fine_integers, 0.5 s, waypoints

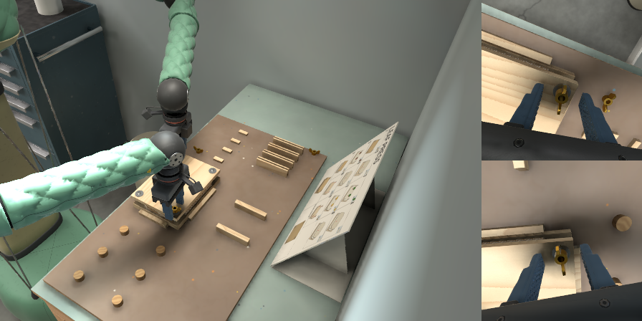R 714 53 83, 0 0 -100, 15 -99 0, 48. L 587 239 83, 0 0 -100, -15 99 0, 48. Base. Camera 1178 -439 888, -35 64 -69, 86 51 3
71386,5267,8293,-31310,-2319,-17,4791,58698,23887,8287,2319,-31296,71,4791,0,0,0

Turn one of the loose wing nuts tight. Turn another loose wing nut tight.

74669,2687,9393,-31081,-4564,0,4791,55480,26429,9374,4627,-31048,41,4791,-2,-6,-3
